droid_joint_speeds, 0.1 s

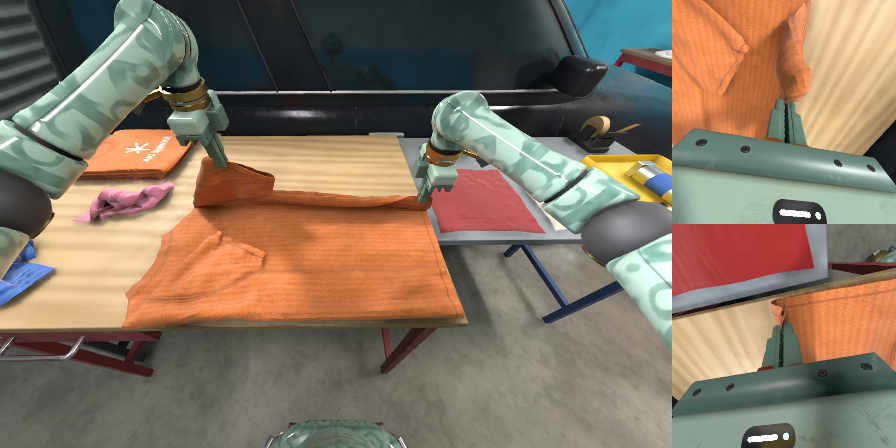R joints 86 32 -64 78 110 -122 -9, 626 -221 866, 9 0 -100, -100 -1 -9, 2. L joints 95 34 -59 77 128 -142 4, 621 250 976, 9 0 -100, 100 2 9, 2. Torso joints 220. Base. Head 0 49. Camera 198 0 1250, 66 0 -75, 0 -100 0

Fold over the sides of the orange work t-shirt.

[-0.01, 0.07, 0.03, 0.01, 0.01, 0.02, -0.03, 1.00, 0.06, -0.16, -0.02, -0.20, -0.05, -0.01, -0.06, 1.00, 0.000, -0.025, -0.008, 0.06, 0.00, 0.00]
